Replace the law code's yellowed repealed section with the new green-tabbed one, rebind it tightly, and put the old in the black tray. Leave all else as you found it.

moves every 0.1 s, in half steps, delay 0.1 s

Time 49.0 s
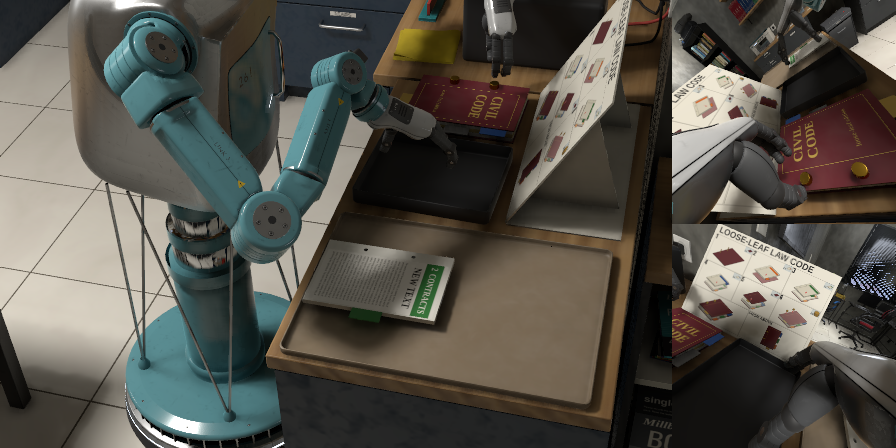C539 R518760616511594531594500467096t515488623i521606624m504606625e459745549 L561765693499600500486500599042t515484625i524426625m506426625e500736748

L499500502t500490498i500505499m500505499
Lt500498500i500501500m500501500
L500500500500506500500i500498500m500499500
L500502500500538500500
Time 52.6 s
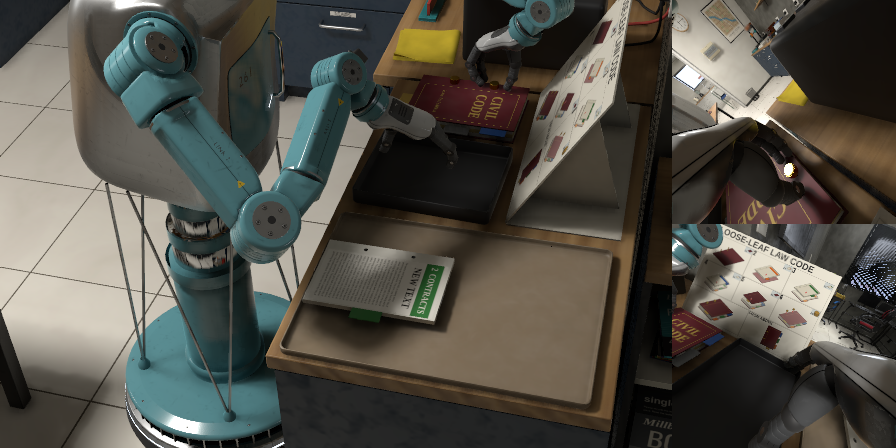C539 R518760616511594531594500467096t515488623i521606624m504606625e458745549 L561775693500600500585500447037t515479624i524427625m506427625e525708715

hold
Lt499501500
hold
hold
hold
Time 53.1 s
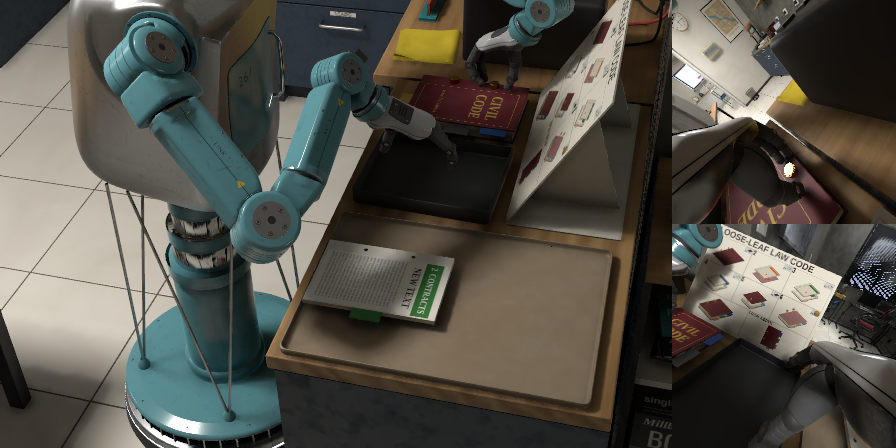C539 R518760616511594531594500467096t515488623i521606624m504606625e458745549 L561775693500600500585500447038t515479624i524427625m506427625e525708715

Lt500497500i500503500m500503500
Lt500491500i500509500m500508500
L498498499t500488500i500512500m500511500
Lt500488500i500511500m500511500
Lt500497499i500501499m500501499
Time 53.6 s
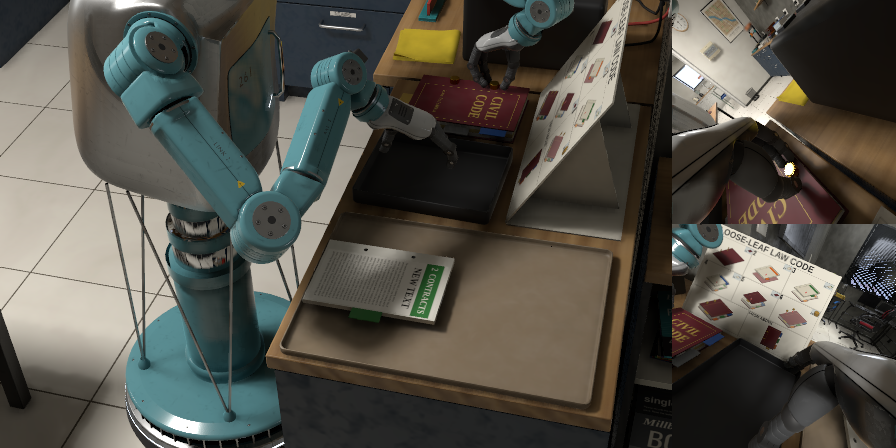C539 R518760616511594531594500467096t515488623i521606624m504606625e458745549 L560775693500600500585500447019t515470625i524436625m506436625e525708715

Lt501492498i499504499m500503499
Lt501488496i499505498m500505498
Lt501490497i499505499m500505499
L499500502t500494498i500503499m500502499
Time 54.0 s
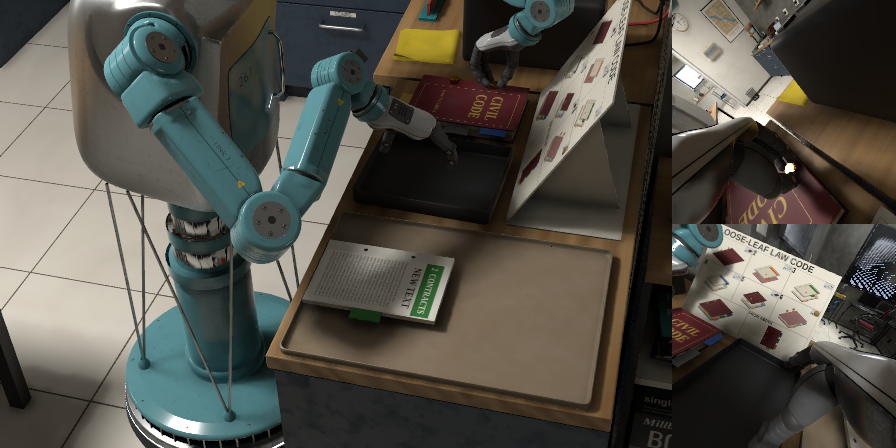C539 R518760616511594531594500467096t515488623i521606624m504606625e458745549 L560775693500600500585500447011t516466624i523440625m506440624e525707715

Lt500493498i500504499
L499500502500498500500
L499500502500500500500t501491497i499504499
Lt501492498i499503499m500501500
L500500500t501491497m500502500
Lt501489497i499504499m500503499
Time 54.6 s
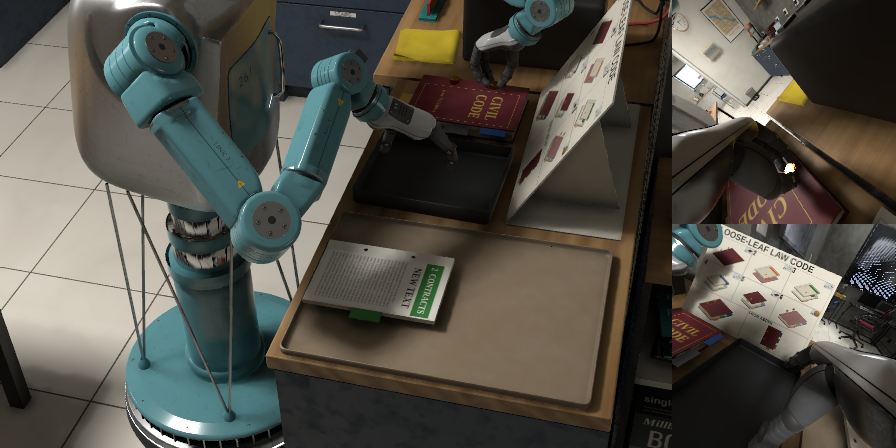C539 R518761616511594531594500467096t515488623i521606624m504606625e458745549 L560775693500600500585500447011t515466624i524440625m506440624e525707715

Lt501488496
Lt501490497
Lt501489497
Li499505498
Lt501488496i499506498m500504499
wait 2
L499500502500454500500
L500502503500408500500
L500502503500390500500t501489497
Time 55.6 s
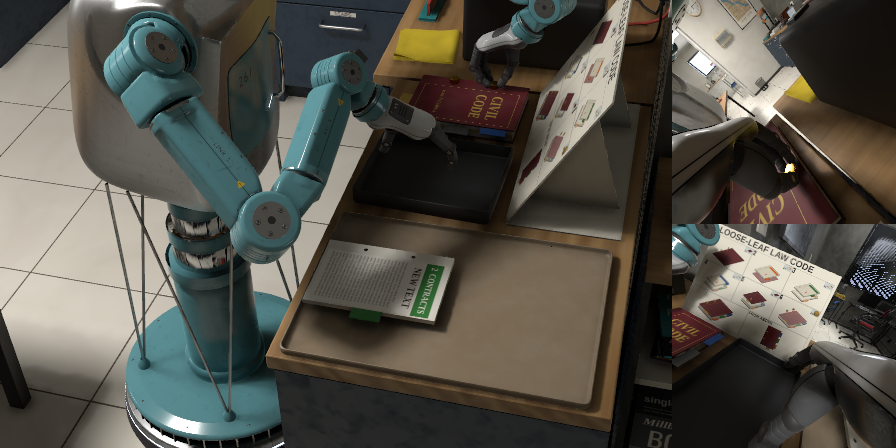C539 R518761616511594531594500467096t515488623i521606624m504606625e458745549 L560775693500600500595500468010t515466624i523440625m506441624e525708715

L499502502500390500500t502488496e487506552
L499502502500388500500m500505498
L499500502500388500500t503487496
L499502502500388500500
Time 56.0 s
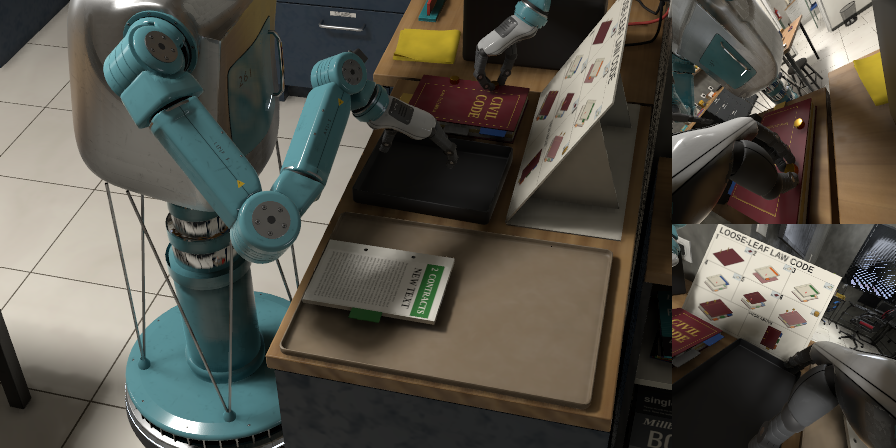C539 R518760616511594531594500467096t515488623i521606624m504606625e458744549 L560775694500600500589500547010t514466624i523441625m506441625e523710725

L499502502500388500500e448492608
L499502502500388500500
L497502500500388500500
L497502500498394499500
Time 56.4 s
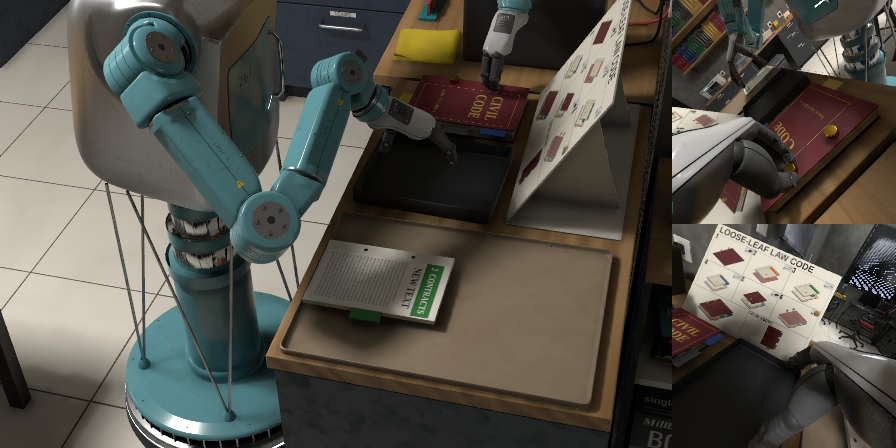C539 R518761616511594531594500467096t515488623i521606624m504606625e458745549 L560775694499600501527499596010t515465624i524441625m506441625e513709747

L497502500498404499500t503489497
L497502500498456499500t501495498i500503499m500502499
L500502500497532500500t500501500i500501500m500501500
L500502500499586502500i500499500m500499500
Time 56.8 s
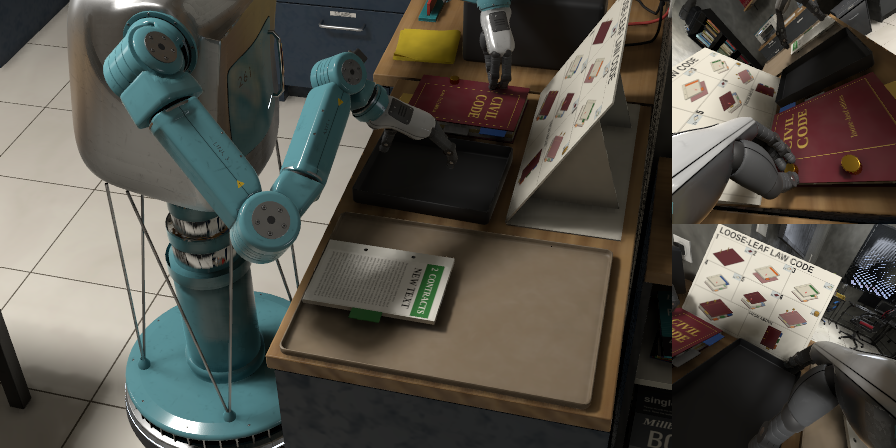C539 R518760616511594531594500467096t515488623i521606624m504606625e458745549 L560774694500600501481499598011t515466624i524440625m506440625e503707759

L500502500499606502500t500502500i499499500m500498500
L500502500500612500500
L501502498500612500500
L501500498500612500500e556496393
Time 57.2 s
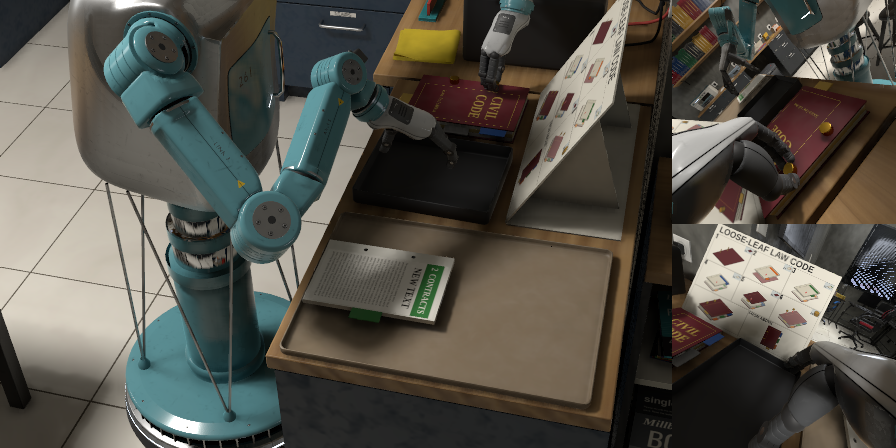C539 R518760616511594531594500467096t515488623i521606624m504606625e458745549 L560775694500600500555500584015t515468624i523438625m506438625e514712745

L501498498500610500500
L503498497500610500500i501499500
L501498496503612500500i501500500e522490414
L501498498501612498500t500502501
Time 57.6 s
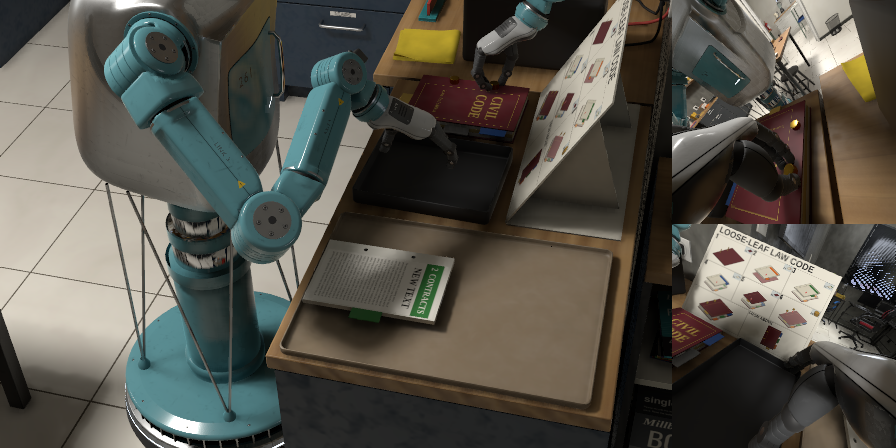C539 R518760616511594531594500467096t515488623i521606624m504606625e459745549 L560775694499600499598501518015t515468624i524438625m506438625e523712723

L501498498501612498500t500496500i500501500m500502500
L501500498501570498500t501490498i499504499m500504499
L501500498503486500500t501486496i499506499m500506498e500496497
L502502501503418500500
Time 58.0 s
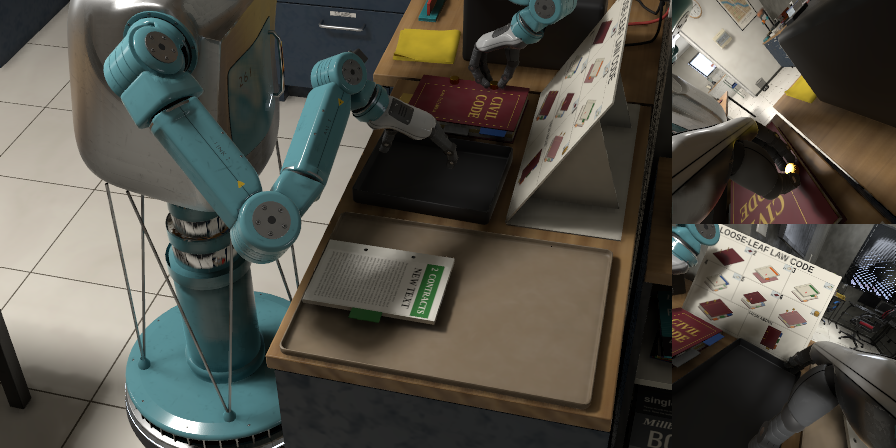C539 R518761616511594531594500467096t515488623i521606624m504606625e458745549 L560775693499600500592501460012t516467624i524440625m506440624e525709715

L500502503501392498500t501487496i499506498m500505498
L500500503501388498500
L500500503501388498500t503488496i499506498e472502589
L499502502500386500500
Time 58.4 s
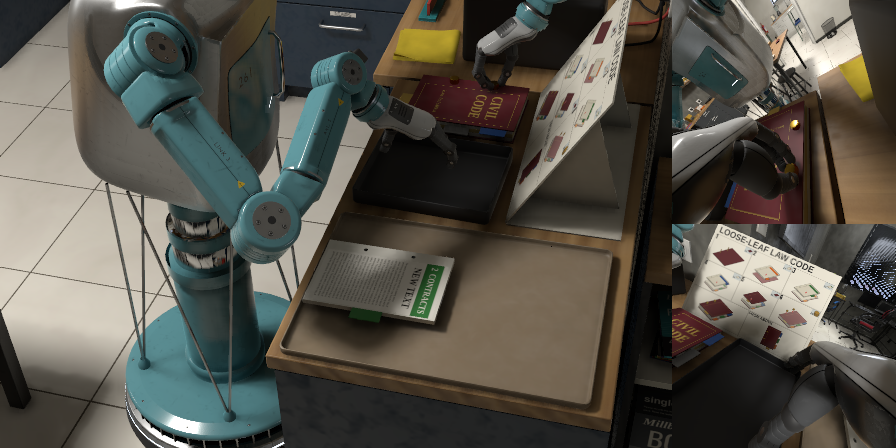C539 R518760616511594531594500467096t515488623i521606624m504606625e458745549 L560775693500600501594500535010t514466624i524441625m507441624e524711722

L499500502500386500500e453494609
L497500503500388500500
L497500503498388499500
L497500500498390499500
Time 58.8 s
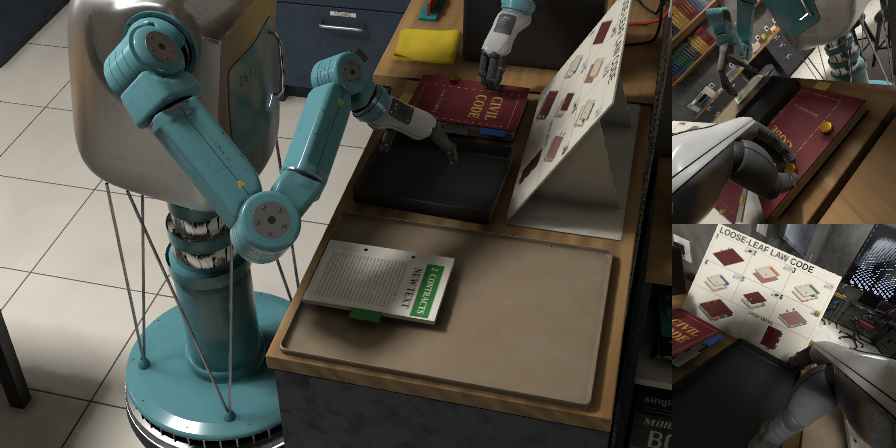C539 R518760616511594531594500467096t515488623i521606624m504606625e458745549 L560775694500600501538499592010t514466623i524441625m507441624e515710744

L497500500500394500500e442476572
L497500500498418499500t503492498i499504499m499504499
L497500500498492499500t501498500i500501500m500501500
L500502500497562500500t500501500i500499500m500499500
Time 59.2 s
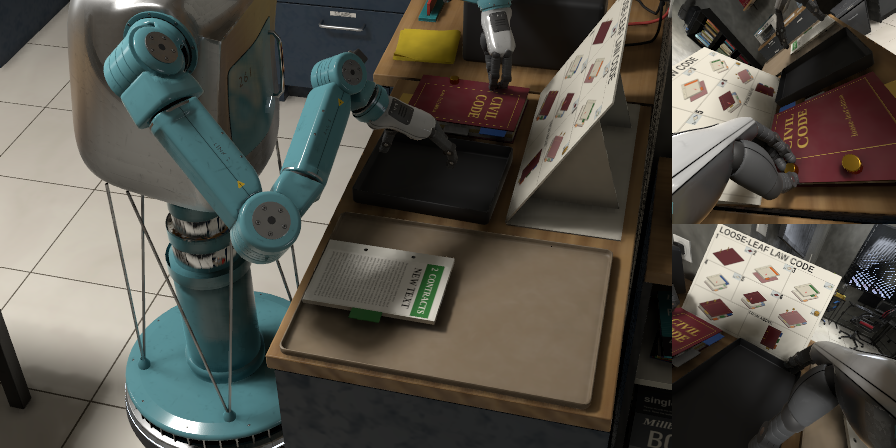C539 R518761616511594531594500467096t515488623i521606624m504606625e458745549 L560774694500600501477499597010t514466624i524440625m506440625e504707759

L500502500499598502500t500502500i500499500
L500502500499608502500m500499500
L500500500500612500500
L500500497500612500500
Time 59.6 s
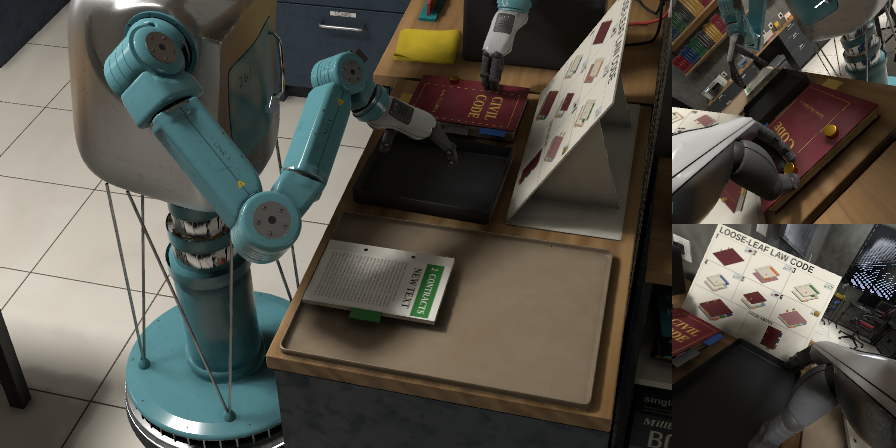C539 R518760616511594531594500467096t515488623i521606624m504606625e458745549 L560775694500600500546500589014t515468624i524439625m506439625e512711747

L501500498500612500500e550496391
L501498498500612500500
L501498498503610500500i500499500
L501500498503610500500t500501500i500502500m500501500
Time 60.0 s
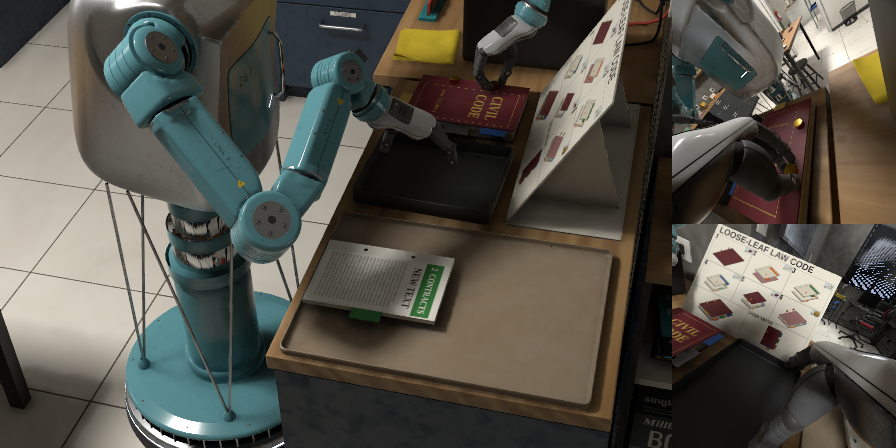C539 R518760616511594531594500467096t515488623i521606624m504606625e458745549 L560775693499600499596501527015t515468624i524439625m506439625e523711725

L501500498501612498500t501497500i499502500e512484455
L502500501501602498500t501491498i499504499m500503499
L502498501501530498500t501486496i499506498m500505498
L502500501501444498500i499506498
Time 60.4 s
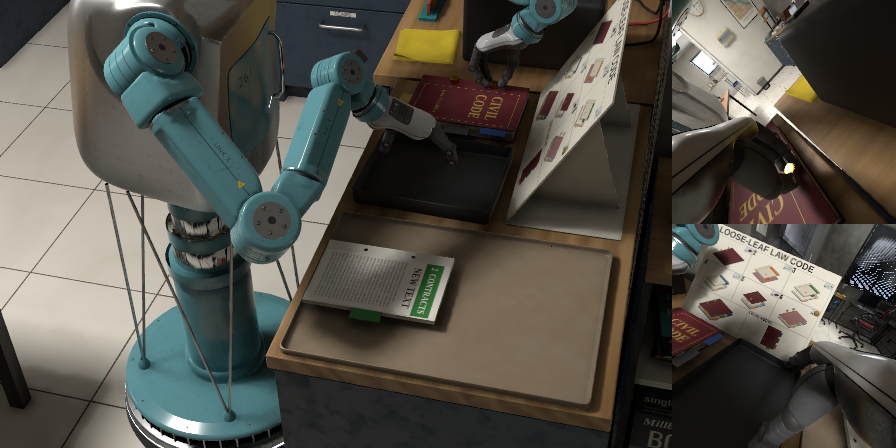C539 R518761616511594531594500467096t515488623i521606624m504606625e458745549 L560775693499600500590501457012t516467624i524440625m506440624e525709715

L500500503501400498500i499507498m499505498
L499500502503390500500e488506548
L499500502502388501500
L499500502500388500500m500505498
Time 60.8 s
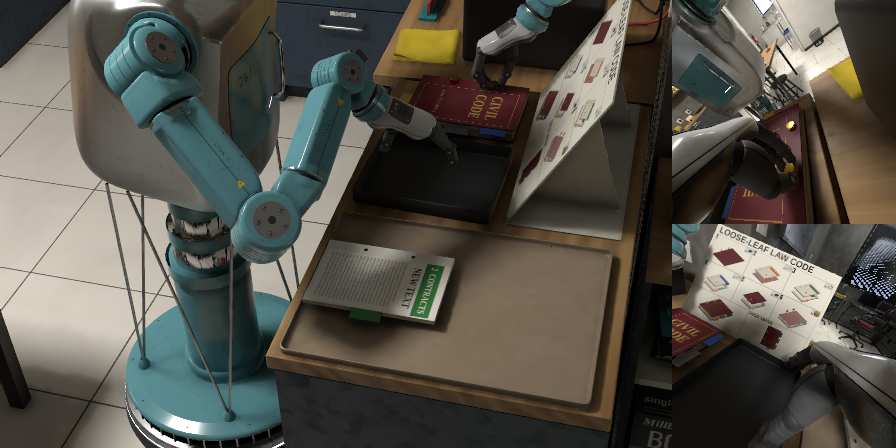C539 R518760616511594531594500467096t515488623i521606624m504606625e458745549 L560775693500600501597500526010t514466623i524441625m506441624e524711720

L499500502498388499500e458498609
L499500502498388499500
L499500502500388500500
L499500502500388500500
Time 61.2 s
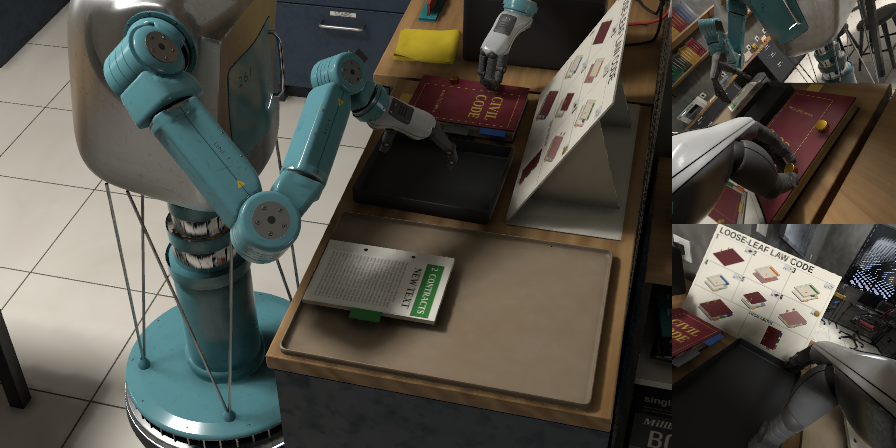C539 R518760616511594531594500467096t515488623i521606624m504606625e458745549 L560775694500600501547499588010t514466623i524441625m506441624e516711741

L499500502498394499500e437478581
L499500502500400497500
L497500500498426499500
L498500499
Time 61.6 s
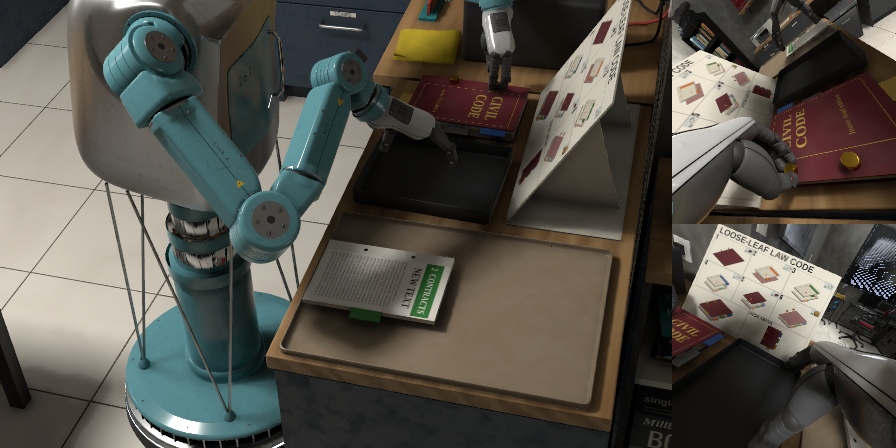C539 R518760616511594531594500467096t515488623i521606624m504606625e458744549 L560775694499600501475498597010t514465623i524441625m506441624e504707758

L498500499498492499500t503489497
Lt503491497i498505498m500504498
Lt503493498i499504498m500503499
Li499504499
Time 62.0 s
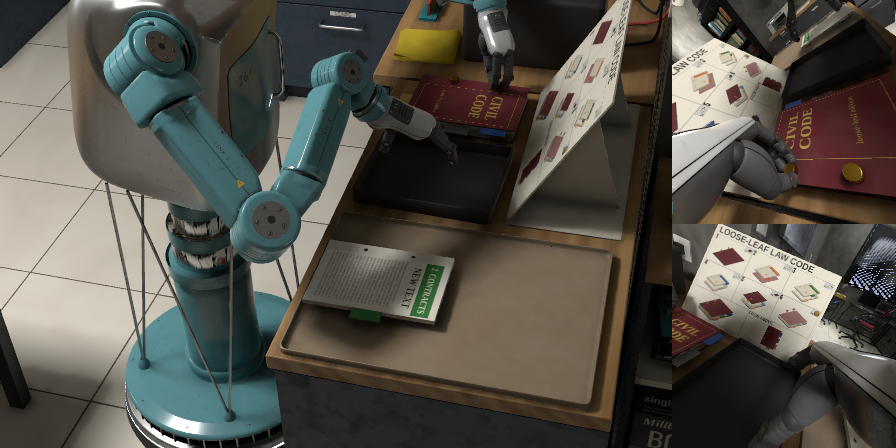C539 R518761616511594531594500467096t515488623i521606624m504606625e458745549 L560775694500600500467500594010t514466623i524441625m506441624e502706761

L502500501500526500500t501496499i500502499m500502499
L502500501500566500500t499500500i500500501m500501500
L500502500500594500500t499501500i500499500m500499500
L500502500499606502500t499502500i500499500m500498500
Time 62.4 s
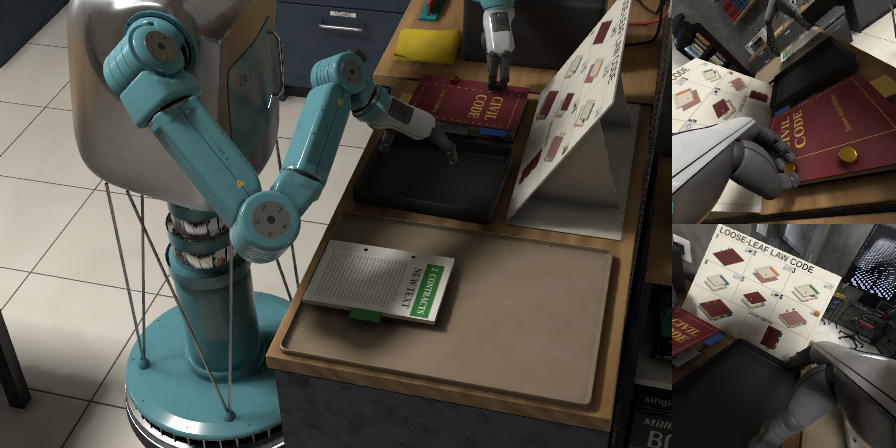C539 R518760616511594531594500467096t515488623i521606624m504606625e458744549 L560775694500600500497500600012t515467624i524439626m506440625e505708757

L501500498499610502500
L501500498500612500500
L501500498501612498500e557498391
L501500498503612500500
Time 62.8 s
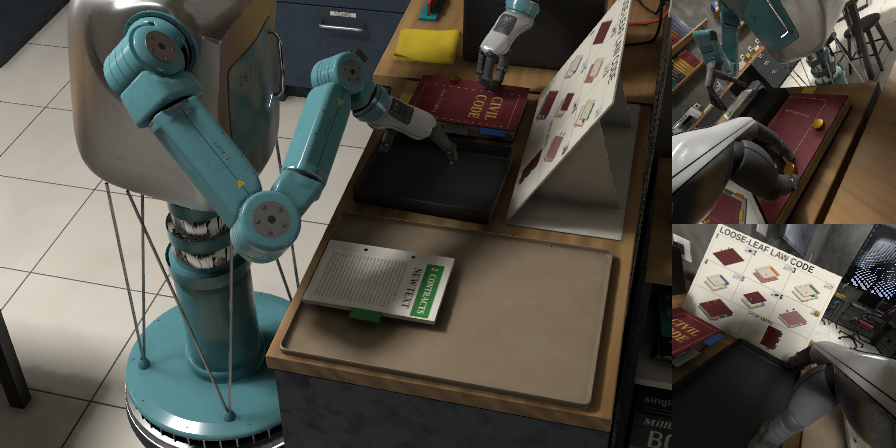C539 R518761616511594531594500467096t515488623i521606624m504606625e458745549 L560775694500600499571501571015t514468624i524439625m506438625e517713739

L503498500503612500500
L503498500503612500500
L502498501501610498500t501500501m500500501e515486445
L502498501501610498500t501497499i499502499m500501500
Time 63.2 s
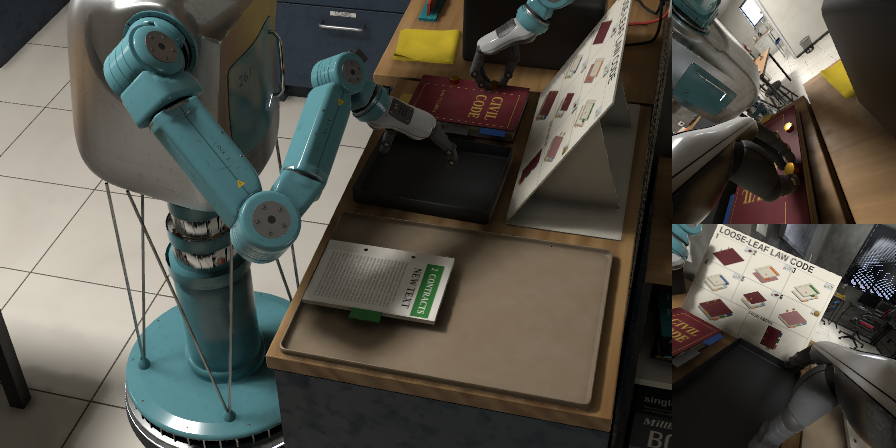C539 R518761616511594531594500467096t515488623i521606624m504606625e458744549 L560775693499600499600501497015t514468624i524439625m506438625e524712719

L502500501503570500500t502491498i499505499m500504499
L501500498503486500500t502486496i498508498m500506498
L502500501501418498500m500505498
L500502503501392498500m500505498e492508540
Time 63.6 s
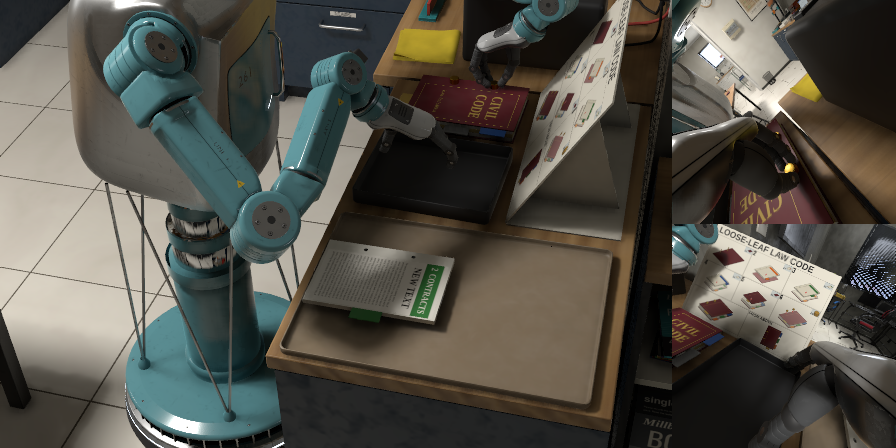C539 R518760616511594531594500467096t515488623i521606624m504606625e458745549 L561774693499600500597501475010t515465623i524440625m506440625e525710715

L499502502501388498500i499507498
L499500502500388500500
L500500503498388499500e463502603
L499502502500390500500
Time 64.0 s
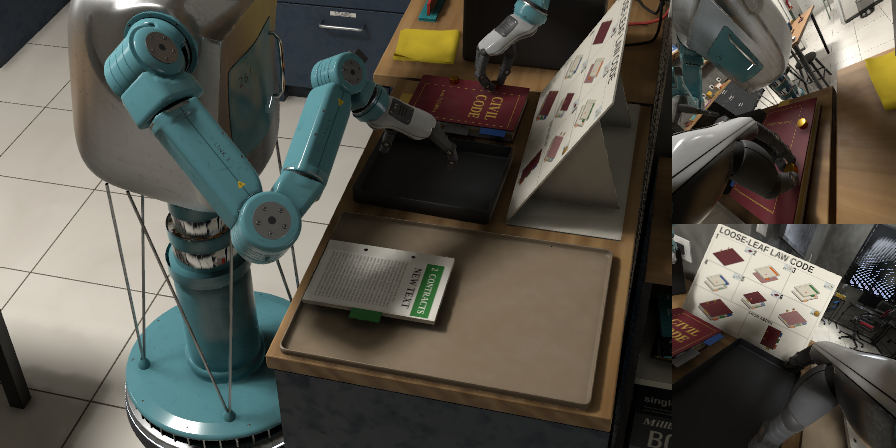C539 R518760616511594531594500467096t515488623i521606624m504606625e458745549 L561774694500600501584500554010t515465624i524441625m506440625e522712727

L500502500500390500500
L500502500498388499500e436486601
L499500502500390497500
L499502502500398497500
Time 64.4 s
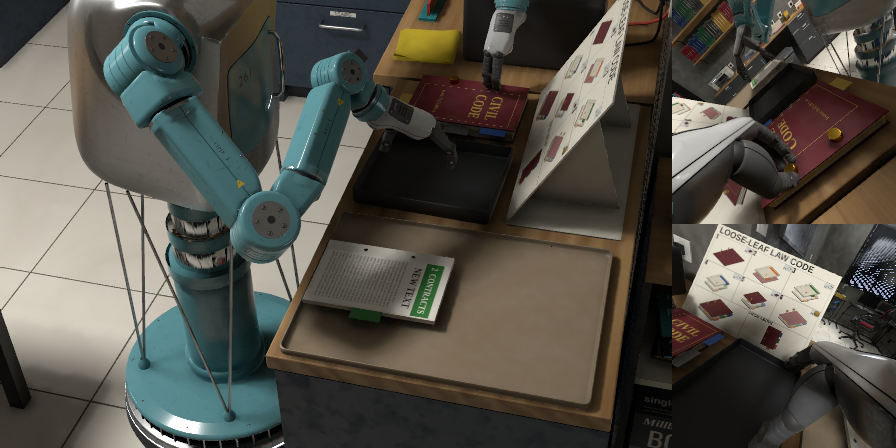C539 R518760616511594531594500467096t515488623i521606624m504606625e458745549 L560774694499600501518499598010t515465624i524441625m506440624e511711749

L500502500498420499500t501493498i499505499m500503499
L502502501498492499500t500498500i500501500m500501500
L502502501500564500500t500501500i500499500m500499500
L503502500499600502500t500501500i500499500m500499500
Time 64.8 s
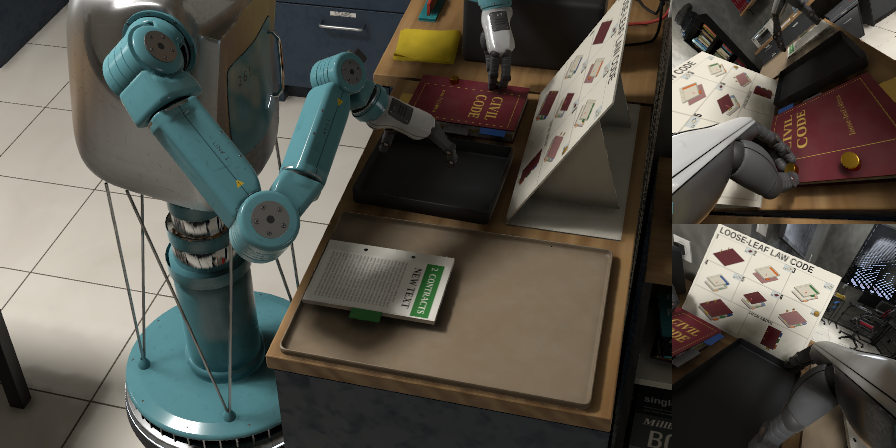C539 R518760616511594531594500467096t515488623i521606624m504606625e458744549 L560774694500600501488499599011t515466624i524440626m506439625e503708759

L501502498499610502500t500502500i500499500m500498500
L500502500499612502500
L500500500500612500500t500501500i499500499e562502395
L500500497500612500500
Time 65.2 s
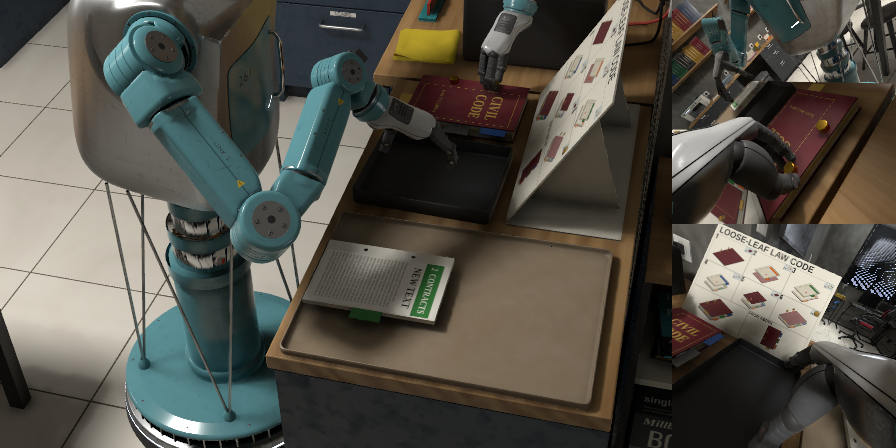C539 R518760616511594531594500467096t515488623i521606624m504606625e458744549 L561775694500600500562501578015t515468624i524438626m506437625e515713742

L501498498500614500500
L501498498502614501500
L500498497503612500500t500499500i500502500m500502500e521486426
L500498497503612500500i500501500m500501500
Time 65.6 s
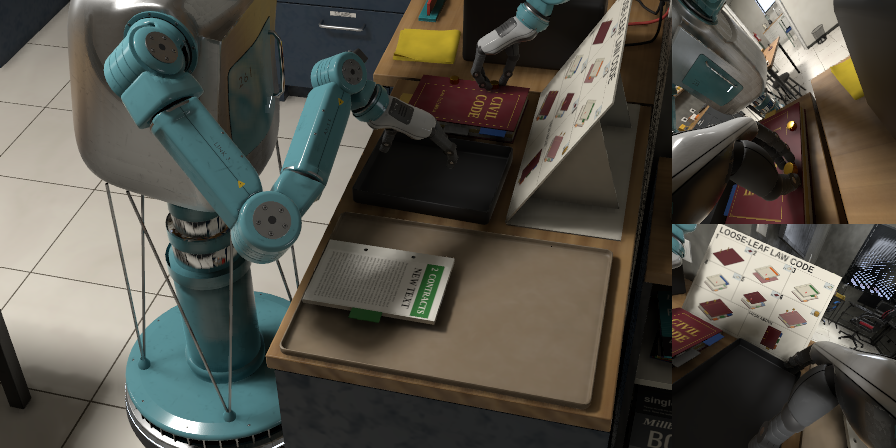C539 R518760616511594531594500467096t515488623i521606624m504606625e459745549 L561775694500600499600501508015t515468624i523438625m506437625e524712721

L501498498500602500500t501494499i500502499m500502499
L500500500500530500500t501489497i499505498m500504498
L500500503503444500500t501487496i499506498m500506498
L500500503503398500500e496506523
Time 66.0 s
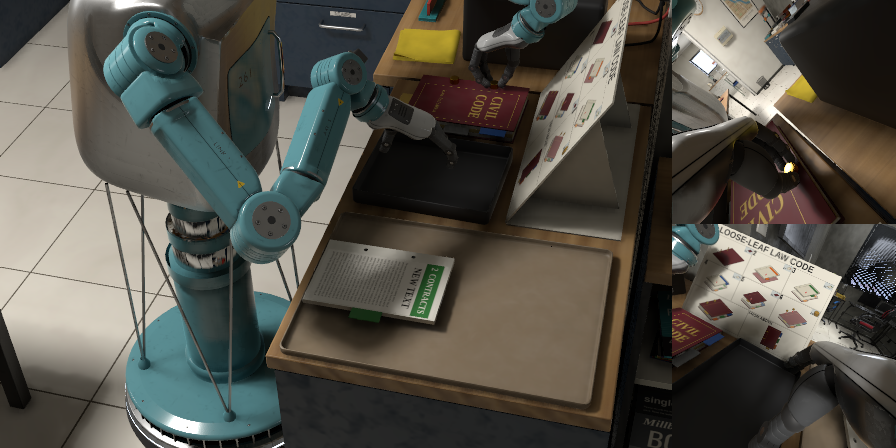C539 R518761616511594531594500467096t515488623i521606624m504606625e458745549 L561775693500600500594500466011t515466624i523439625m506439624e525710715

L499500502500390500500
L499500502500388500500i499505499
L499500502500388500500
L500500500500388500500e456500605
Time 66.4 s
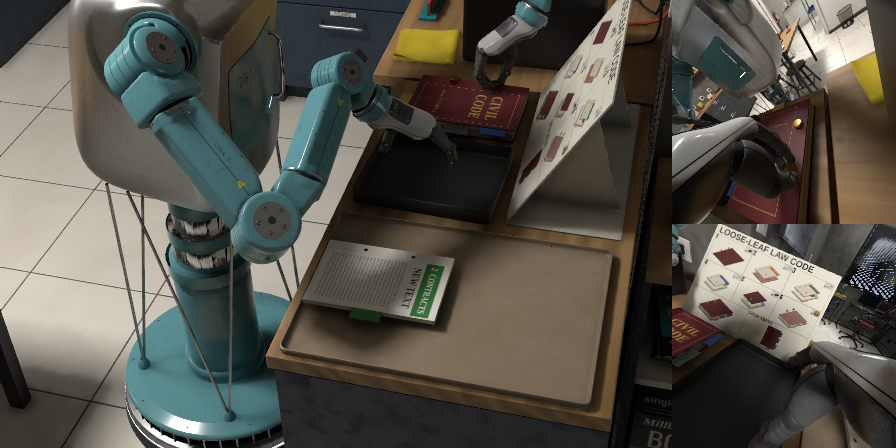C539 R518760616511594531594500467096t515488623i521606624m504606625e459745549 L561775694500600501589500545010t515465623i524440625m506439625e523712725

L500500500500388500500
L499500502500388500500
L500500500498388499500e434484596
L500500500498392499500
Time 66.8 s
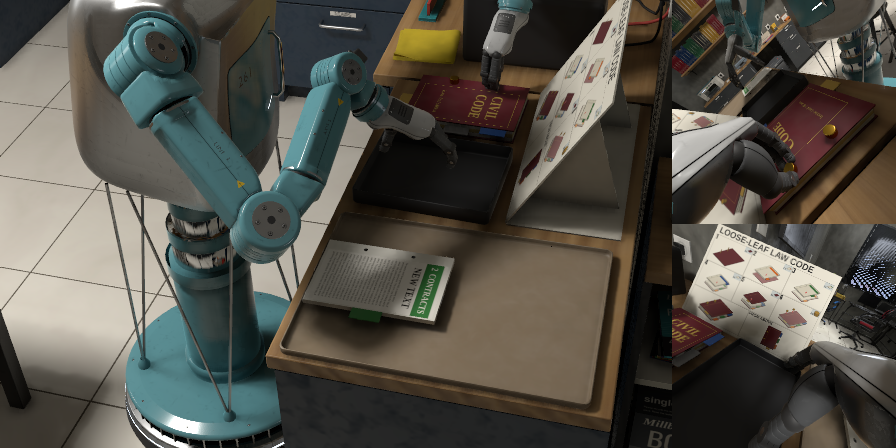C539 R518760616511594531594500467096t515488623i521606624m504606625e458745549 L560775694499600501529499596010t515465623i524440625m506439625e513712746

L500500500500400497500t502490497
L500500500498452499500t501495499i500503499m500502499
L500500500497532500500t499500500i500500499m500499500
L503502500499586502500t500501500i500499500
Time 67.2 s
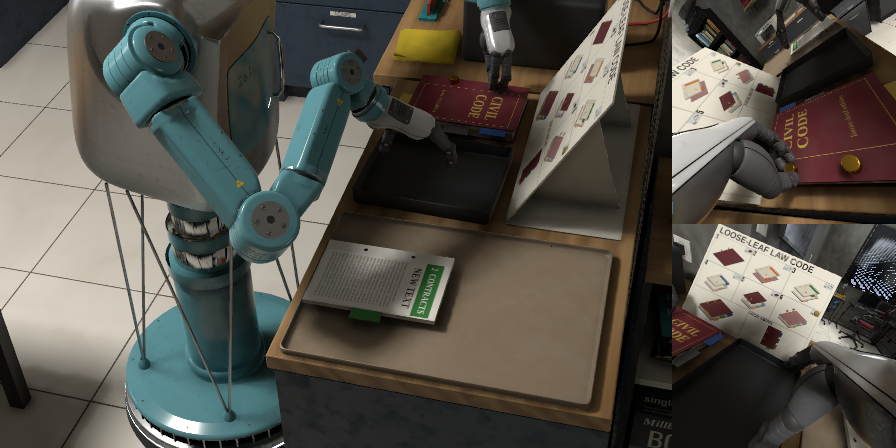C539 R518760616511594531594500467096t515488623i521606624m504606625e458745549 L560774694499600501481499598011t515465624i524439625m507439625e503708759

L501502498497606500500t500502500i499499500m500499500
L501500498498610499500m500499500
L500500500500612500500
L500500497502612501500e557496391
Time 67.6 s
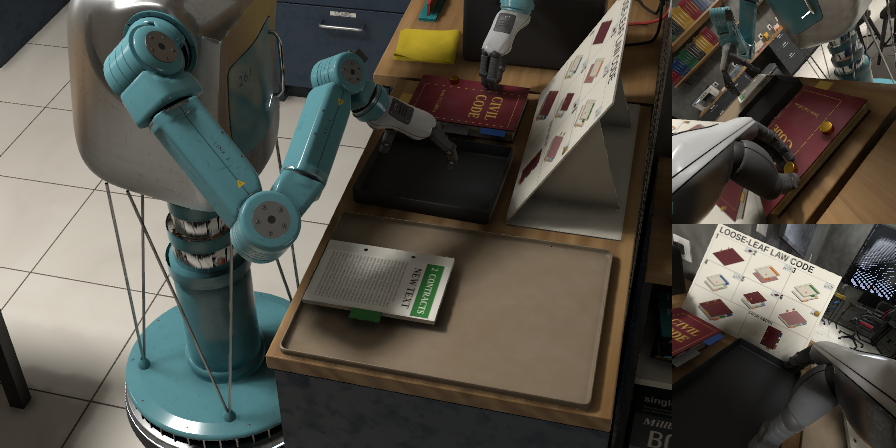C539 R518760616511594531594500467096t515488623i521606624m504606625e458745549 L561775694500600499554500584015t515467624i523437625m506437625e513713745

L500500497502612501500
L501498498503612500500
L501498498503612500500
L501498498503612500500t500501500i501501500e515486439
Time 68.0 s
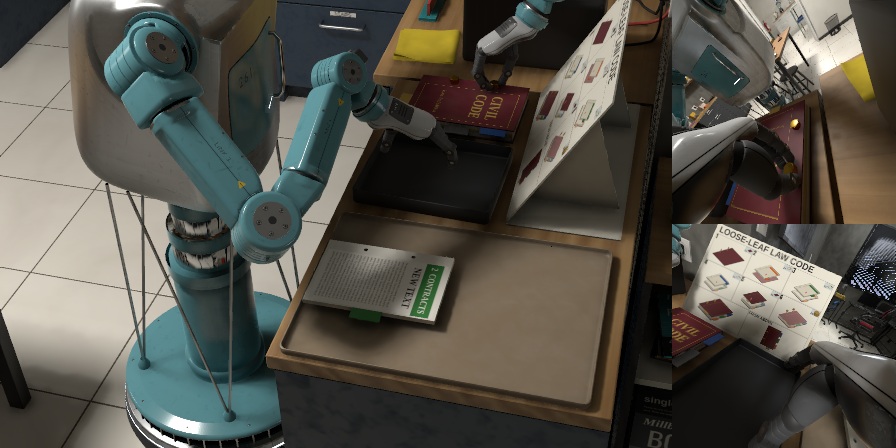C539 R518760616511594531594500467096t515488623i521606624m504606625e459745549 L561775694500600499598500517015t515468624i523438625m506437625e523713723

L501498498501612498500t500496499i500502499m500502499
L500498500501590498500t501490498i500504499m500504499
L500500500502548501500t501487496i499506498m500506498
hold
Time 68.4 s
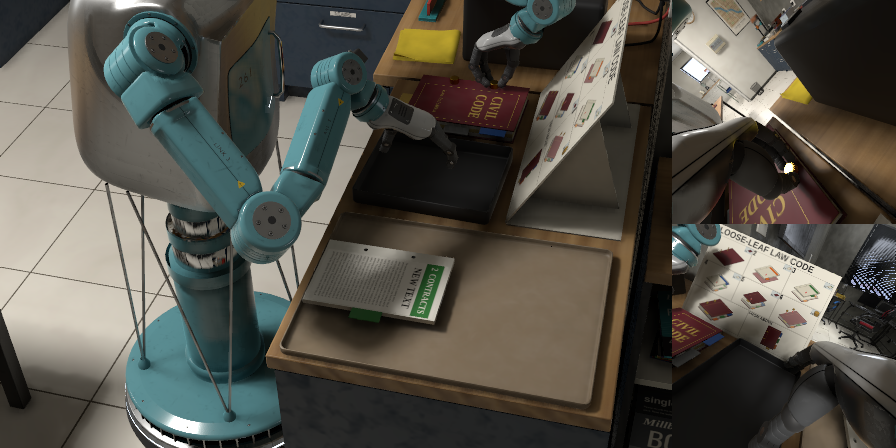C539 R518760616511594531594500467096t515488623i521606624m504606625e458745549 L561774693500600500586500450012t516466624i524439625m506439624e525710716

Lt500488496
hold
L499500502501478498500
L499500502501436498500
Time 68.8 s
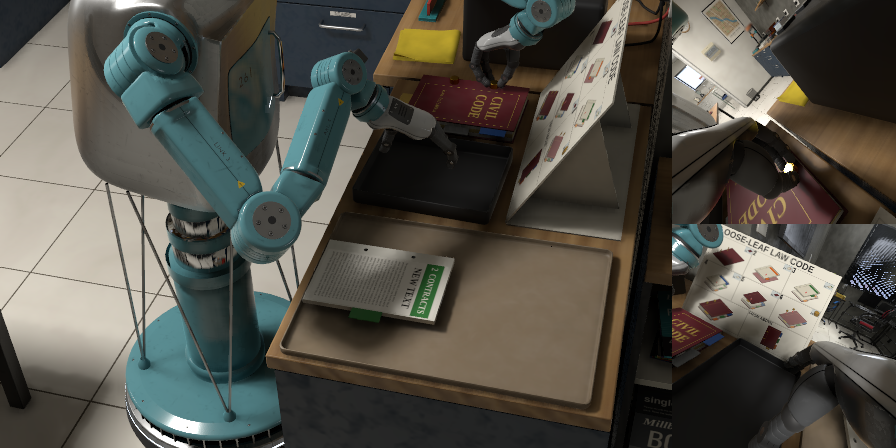C539 R518760616511594531594500467096t515488623i521606624m504606625e458745549 L561775693499600500586501449010t516465623i524440624m507439624e525710715

L499500502500404500500e496506515
L499500502500392500500
L499500502500388500500
L499500502500388500500
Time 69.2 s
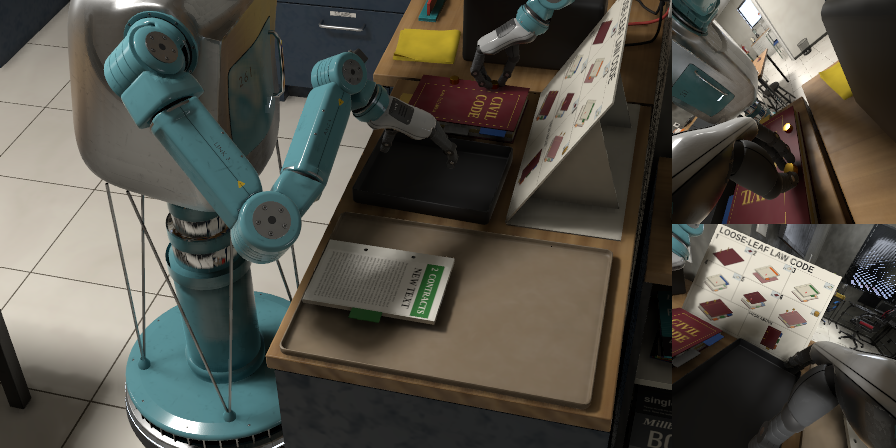C539 R518760616511594531594500467096t515488623i521606624m504606625e458745549 L561775694500600501599500515010t515465623i524440624m507439624e524711718

L500500500500388500500e462502601
L500500500498388499500
L497500500498388499500
L498500499500388500500e436488601
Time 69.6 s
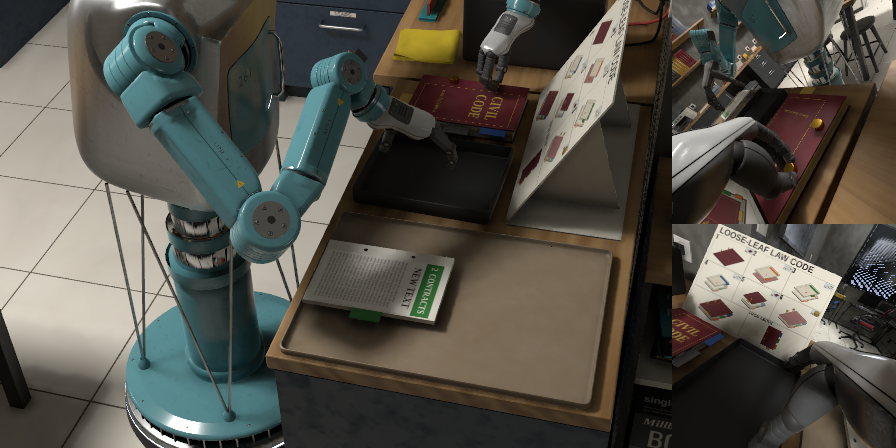C539 R518760616511594531594500467096t515488623i521606624m504606625e458745549 L560775694500600501556499583010t514465623i524440624m507439624e517713738

L498500499500390500500
L498500499498396499500
L500500500498420499500t502492498i499503500m499504499
L501500498498492499500t501498500i500501500m500501500
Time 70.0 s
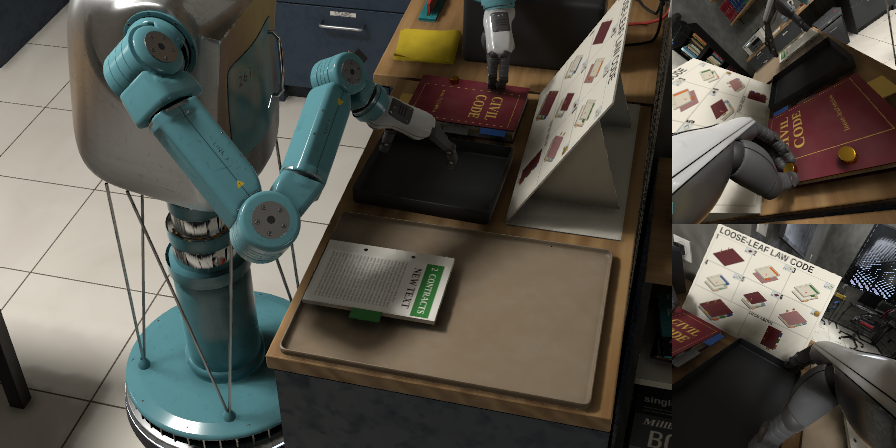C539 R518760616511594531594500467096t515488623i521606624m504606625e458745549 L560775694499600501482499598010t514465623i524440624m507439624e505710757

L501500498497564500500t500501500i500499500m500499500
L503500500499600502500
L501500498499610502500
L500500497499612502500
